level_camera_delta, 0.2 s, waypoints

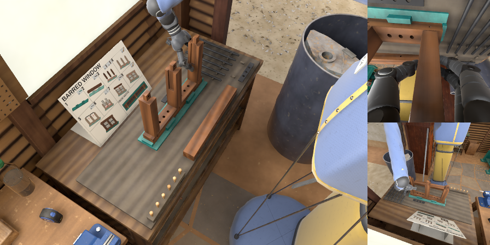R 53 1059 1053, 49 82 -30, 52 0 85, 38, tips 0 -31 176, 15 29 178, -15 29 178. Base. Camera 1239, 0 83 56, 100 0 0

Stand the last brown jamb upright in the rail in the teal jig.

R500504500500500500485t500524491i500481494m500481494 B500500500
